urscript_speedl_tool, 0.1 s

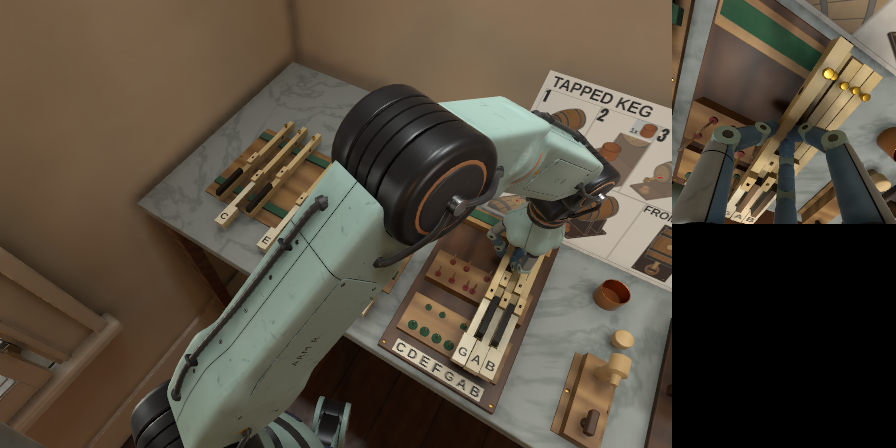R 313 685 371, -2 100 5, 84 4 -54, 6, tips 0 -15 145, 5 7 143, -5 7 143. Base. Camera 743, -2 84 55, 100 2 0

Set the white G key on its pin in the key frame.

speedl(in_tool([0.000, 0.000, 0.000, 0.00, 0.00, 0.00]), a=5)
rq_move(249)
set_thumb([0.000, -0.071, 0.030])
set_index([0.065, 0.050, 0.040])
set_middle([-0.065, 0.045, 0.040])
set_base([0.000, 0.000, 0.00])
